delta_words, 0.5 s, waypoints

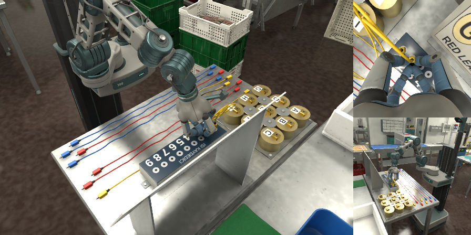R 81 651 593, 31 95 1, -72 24 -65, 10, tips 0 -19 155, 18 0 155, 0 10 152, -10 0 152. Base. Camera 717, 0 71 71, 100 1 0

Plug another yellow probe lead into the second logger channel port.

R down 2 tipleft 1 open 2t500499500i501500500m500501499r499500499 B500500500
